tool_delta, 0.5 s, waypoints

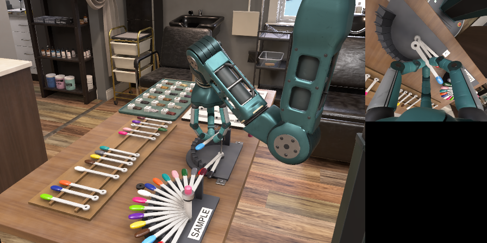R 76 406 796, 8 100 -6, -13 -5 -99, 8, tips 0 -11 150, 14 8 152, -9 5 150. Base. Camera 1401, 0 42 91, 100 0 0

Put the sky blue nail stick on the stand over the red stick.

R499501508500500500492t500504498i490494495m505497497 B500500500
